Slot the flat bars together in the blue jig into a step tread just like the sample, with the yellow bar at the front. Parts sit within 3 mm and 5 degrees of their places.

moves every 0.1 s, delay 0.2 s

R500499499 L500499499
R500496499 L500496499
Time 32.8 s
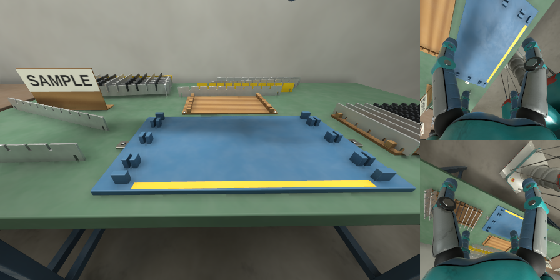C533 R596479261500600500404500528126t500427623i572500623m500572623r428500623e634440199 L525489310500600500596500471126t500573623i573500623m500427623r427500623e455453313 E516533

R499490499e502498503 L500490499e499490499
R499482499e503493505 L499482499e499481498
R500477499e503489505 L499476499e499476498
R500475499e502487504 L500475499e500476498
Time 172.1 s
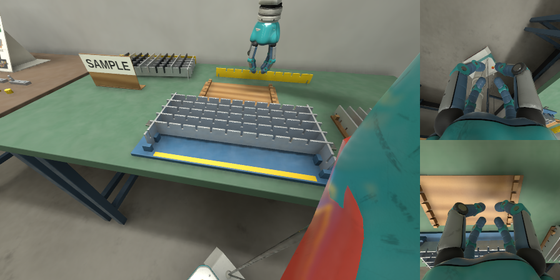C544 R541548385502600506555504417027t500480623i520500623m500520623r480500623e596476338 L379530219500600500416500554027t500520623i520500623m500480623r480500623e382451151 E456544

R522504544
R518504537502500499500
R513504526502500499500
R508504517
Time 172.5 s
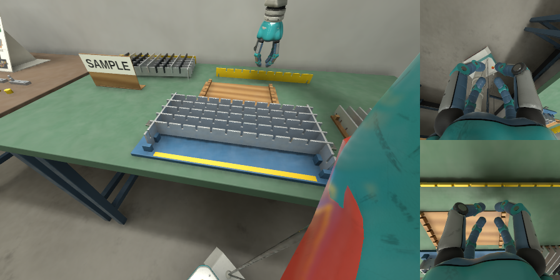C544 R550550406502600508555506417027t500480623i520500623m500520623r480500623e589481341 L379530219500600500416500554027t500520623i520500623m500480623r480500623e382451151 E456544

R505502508
R502500502501500500500
hold
hold
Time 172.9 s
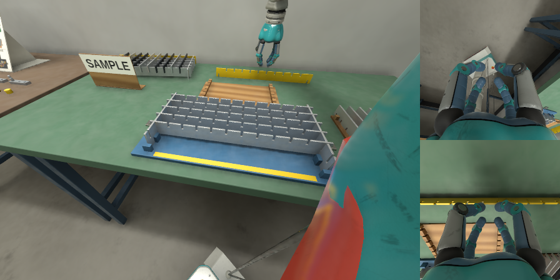C544 R553552412502600510555507417027t500480623i520500623m500520623r480500623e583484343 L379530219500600500416500554027t500520623i520500623m500480623r480500623e382451151 E456544

R500505501
R500513501
R500520502
R501524502
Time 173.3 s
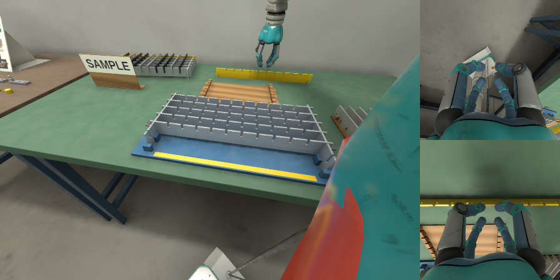C544 R553554413502599510555507417027t500480623i520500623m500520623r480500623e583485343 L379530219500600500416500554027t500520623i520500623m500480623r480500623e382451151 E456544

R501520501
R501514500t500504500i496500500m500496500r505500500
R501506500i495500500m500495500r506500500
Rt500504500m500495500
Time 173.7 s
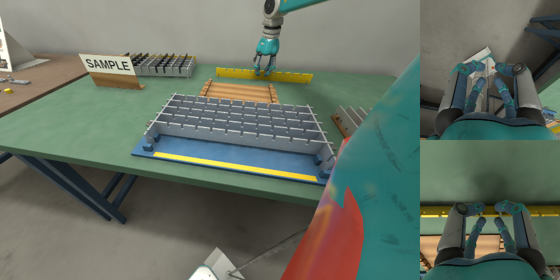C544 R553563413502599510555507417027t500480623i520500623m500520623r480500623e579490343 L379530219500600500416500554027t500520623i520500623m500480623r480500623e382451151 E456544

Rt500504500i495500500m500494500r506500500
Rt500504500i495500500m500494500r506500500
Rt500504500i495500500m500494500r506500500
Rt500504500i495500500m500494499r507500499
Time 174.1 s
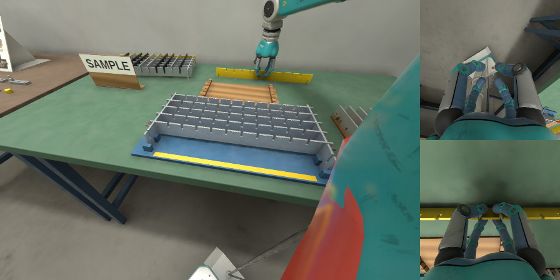C544 R553564414502599510555507417016t500485623i515500623m500514624r487500624e578491343 L379530219500600500416500554027t500520623i520500623m500480623r480500623e382451151 E456544

Rt500505500i495500499m500494499r505500499
Rt500501500i498500499m500497499r503500499
Rt500507495i488500493m500489493r513500492
Rt500514491i478500486m500479486r523500484
Rt500519487i472500479m500473479r529500477
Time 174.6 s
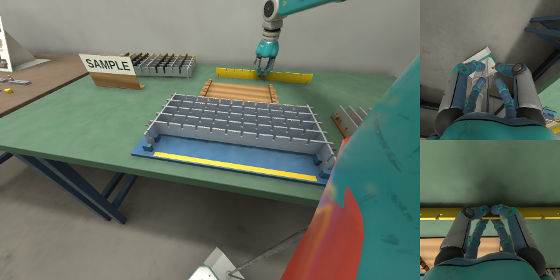C544 R553564414502599510555507417008t500489624i511500624m500510624r490500624e579491343 L379530219500600500416500554027t500520623i520500623m500480623r480500623e382451151 E456544

R500497500i474500481m500474481r528500479
R500491499r527500479
R498485496t500516489
R491482485500498500500
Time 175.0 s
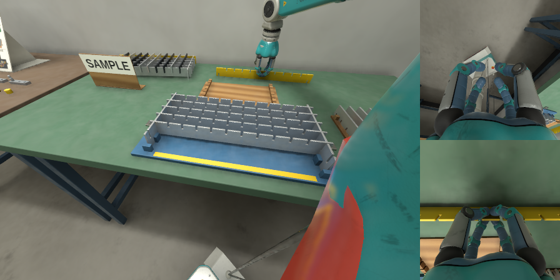C544 R554564414502599510555507417003t500491622i509500622m500508622r493500623e578491343 L379530219500600500416500554027t500520623i520500623m500480623r480500623e382451151 E456544

R482482472499496500500
R474482460499495500500
R468482452499494500500
R466483449498494500500
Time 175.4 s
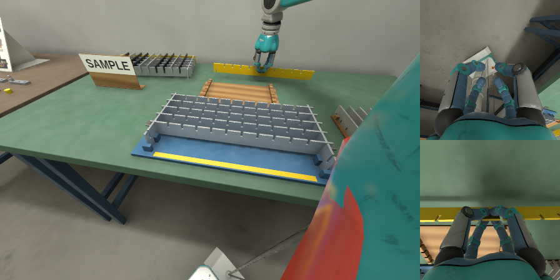C544 R549558408502599510557507418003t500491622i509500622m500507622r493500623e585486342 L379530219500600500416500554027t500520623i520500623m500480623r480500623e382451151 E456544

R466484448498494500500
R465484447498494500500
R464485447498493500500
R463485447498493500500
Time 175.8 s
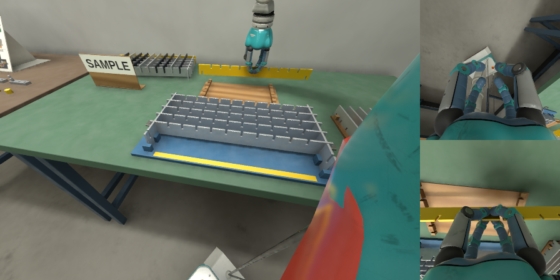C544 R535551387502600509565506424003t500491622i509500622m500507622r493500623e591480340 L379530219501600500416500554027t500520623i520500623m500480623r480500623e382451151 E456544

R463486447498493500500
R463486447498494500500
R464487447498494500500
R465487447498493501500
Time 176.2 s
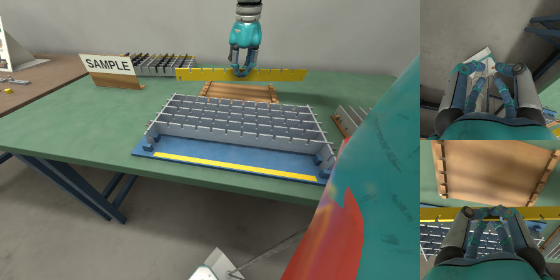C544 R520545364502600507572504431003t500491622i509500622m500507622r493500623e588480341 L379530219500600500416500554027t500520623i520500623m500480623r480500623e382451151 E456544

R465488447498493501500e466511508
R464488447498493500500
R464489447498494500500
R464490447498494500500
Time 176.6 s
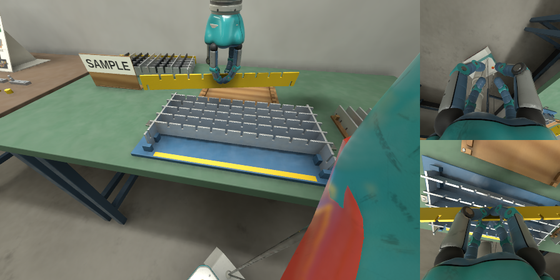C544 R504540341501600505579502438003t500491621i509500622m500507622r493500623e577486345 L379530219500600500416500554027t500520623i520500623m500480623r480500623e382451151 E456544

R464490447499493500500e443510500
R465491447499493501500e442499498
R466493449498494501500e443499493
R470496455498494500500e448498490
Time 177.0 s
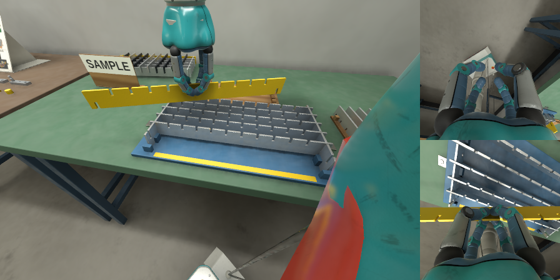C544 R488536318501600503584501446003t500491621i509500622m500507622r493500623e554491346 L379531219500600500416500554027t500520623i520500623m500480623r480500623e382451151 E456544

R476499463499495500500e458494491
R483502475499497501500e473495493
R491505484
R496503493
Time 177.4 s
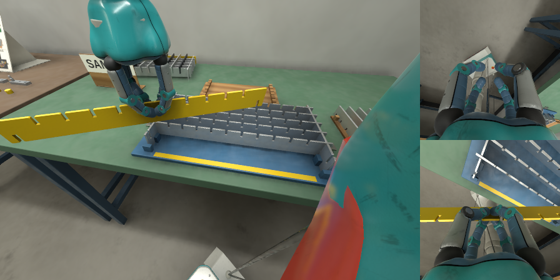C544 R475535299500600501589500454003t500491621i509500622m500507622r493500623e532489343 L379531219500600500416500554027t500520623i520500623m500480623r480500623e382451151 E456544

hold
hold
hold
B500500499
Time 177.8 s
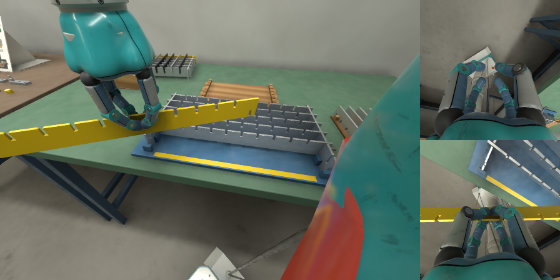C544 R472537295500600500589500455003t500491621i509500622m500507622r493500623e528490341 L379530219500600500416500554027t500520623i520500623m500480623r480500623e382451151 E456544

B500500493
B500500480
L501499500 B500500464
R502498499 B500499451
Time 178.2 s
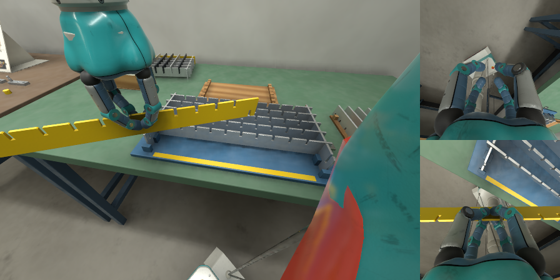C544 R473537295500600500589500455003t500491621i509500622m500507622r493500623e528490342 L379530219501600500416500554027t500520623i520500623m500480623r480500623e383451150 E456544

R502499500 B500497441
L500499501 B500496433
B500494429
B500492428
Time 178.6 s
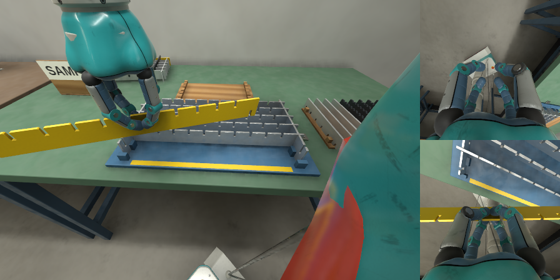C544 R473537295500600500589500455003t500491621i509500622m500507622r493500623e525490342 L379531219501600500416500554027t500520623i520500623m500480623r480500623e384451148 E456544

L500499501 B500490429
L500499501 B500488433
B500485442
R500498500 B499483454
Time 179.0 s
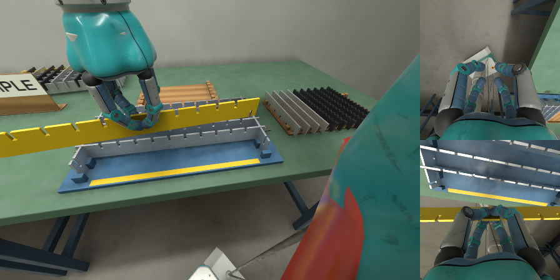C544 R473537295500600500589500455003t500491621i509500622m500507622r493500623e525490342 L378531220501600500416500554027t500520623i520500623m500480623r480500623e384451149 E456544

B499481468
L501499498 B499479478
hold
L501498498
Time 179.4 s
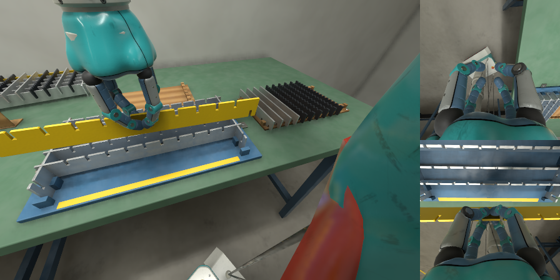C544 R473537295500600500589500455003t500491621i509500622m500507622r493500623e527490342 L379531220501600500416500554027t500520623i520500623m500480623r480500623e383451151 E456544

L501498497
hold
hold
R500503500500500501500 B500500500
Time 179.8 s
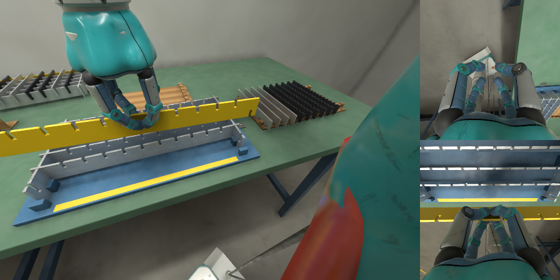C544 R473537295500600500589500455003t500491621i509500622m500507622r493500623e528490342 L379530219500600500416500554027t500520623i520500623m500480623r480500623e382451152 E456544

R500507499
R499515500499500502500
R501519499 L502498500
R503517499499500502500
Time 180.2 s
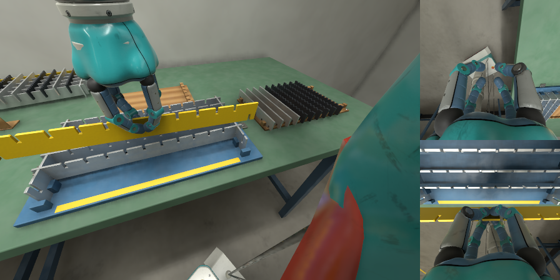C544 R473539295499600500589501455003t500491621i509500622m500507622r493500623e529491341 L379531219501600500416501554027t500520623i520500623m500480623r480500623e382451151 E456544

R500512500
R500506500500500501500
Rt500515490i474500480m500475480r527500480
R501498498
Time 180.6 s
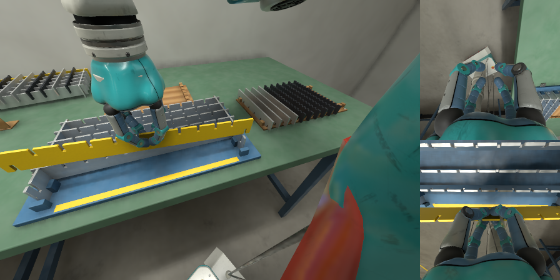C544 R472547295496600498589503455003t500491621i509500622m500507622r493500623e532496341 L379531220501600500416500554027t500520623i520500623m500480623r480500623e382451151 E456544

L501498498
L500499498
hold
R500498499
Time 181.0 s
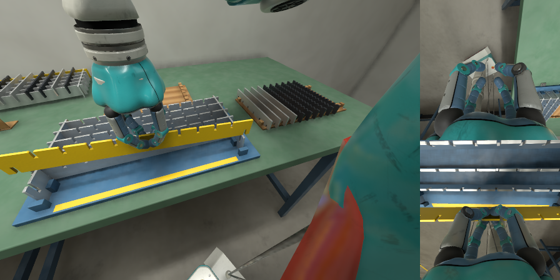C544 R472547295496600499589503455003t500491622i509500622m500507622r493500623e532496341 L379530219500600500416500554027t500520623i520500623m500480623r480500623e382451152 E456544

R499498499
hold
R500498500
hold
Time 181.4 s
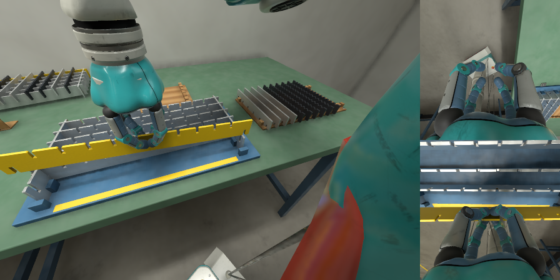C544 R472547295496600499589503455003t500491622i509500622m500507622r493500623e531496341 L379530219500600500416500554027t500520623i520500623m500480623r480500623e382451151 E456544

hold
R500497499500499499500
R499496498
R498495496500499498500
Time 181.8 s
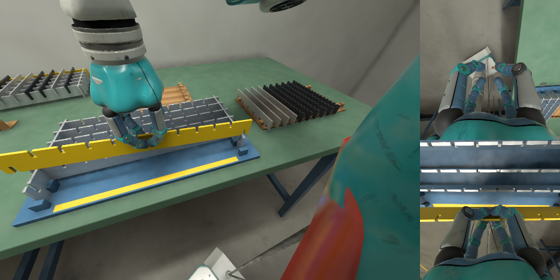C544 R472547295496600499589503455003t500491622i509500622m500507622r493500623e531496341 L379530219500600500416500554027t500520623i520500623m500480623r480500623e382451151 E456544

R499497497500499498500
R500500499
R502503501
R502504501
